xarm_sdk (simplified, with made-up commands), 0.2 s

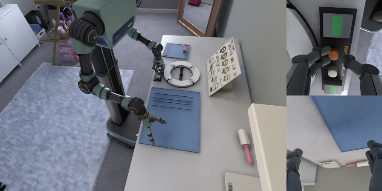R 470 -289 137, 55 0 -83, 0 100 0, 126, tips 0 -75 146, 12 74 147, -12 74 147. L 204 290 38, 3 2 -100, -96 -27 -3, 13, tips 0 17 146, 12 -14 147, -12 -13 147. Base. Camera 706 -755 1121, -35 53 -77, 88 47 -8
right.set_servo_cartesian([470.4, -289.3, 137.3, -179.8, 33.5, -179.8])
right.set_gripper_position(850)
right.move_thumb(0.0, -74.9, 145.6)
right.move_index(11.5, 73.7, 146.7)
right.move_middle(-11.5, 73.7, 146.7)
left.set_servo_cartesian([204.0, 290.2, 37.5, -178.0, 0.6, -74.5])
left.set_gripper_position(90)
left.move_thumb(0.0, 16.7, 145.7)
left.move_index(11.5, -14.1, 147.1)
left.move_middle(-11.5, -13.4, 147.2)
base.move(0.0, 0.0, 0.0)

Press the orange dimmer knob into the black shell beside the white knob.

right.set_servo_cartesian([470.4, -289.4, 137.0, -179.7, 33.5, -179.8])
right.move_index(11.5, 73.6, 146.8)
right.move_middle(-11.5, 73.6, 146.8)
left.set_servo_cartesian([204.1, 290.0, 38.3, -178.0, 0.6, -74.5])
left.set_gripper_position(113)
left.move_thumb(0.0, 18.7, 145.7)
left.move_index(11.5, -17.1, 147.1)
left.move_middle(-11.5, -16.4, 147.2)
